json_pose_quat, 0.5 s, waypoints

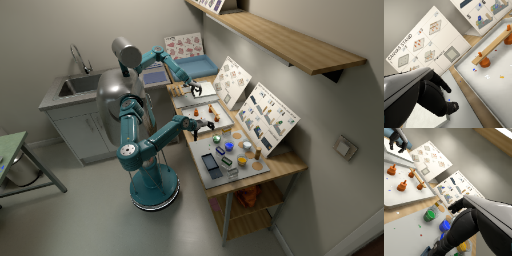R 402 -345 1072, 19 7 -98, 92 33 21, 96, tips 15 -12 123, 21 106 124, 4 106 125. L 518 189 989, 1 0 -100, -100 -3 -1, 15, tips 15 -25 124, 16 -68 126, 6 -43 74. Base. Camera 169 -1118 1832, 16 73 -66, 96 -27 -6
{"right": {"position": [0.402, -0.345, 1.072], "rotation": [0.059, 0.572, 0.813, 0.085], "gripper": 0.096, "thumb": [0.015, -0.012, 0.123], "index": [0.021, 0.106, 0.124], "middle": [0.004, 0.106, 0.125]}, "left": {"position": [0.518, 0.189, 0.989], "rotation": [0.004, -0.717, 0.697, -0.002], "gripper": 0.015, "thumb": [0.015, -0.025, 0.124], "index": [0.016, -0.068, 0.126], "middle": [0.006, -0.043, 0.074]}, "base": [0.000, 0.000, 0.000]}

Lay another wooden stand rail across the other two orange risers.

{"right": {"position": [0.402, -0.344, 1.072]}, "left": {"position": [0.458, 0.370, 0.982], "rotation": [0.001, -0.713, 0.701, 0.001], "thumb": [0.015, -0.026, 0.124], "index": [0.015, -0.067, 0.126]}}
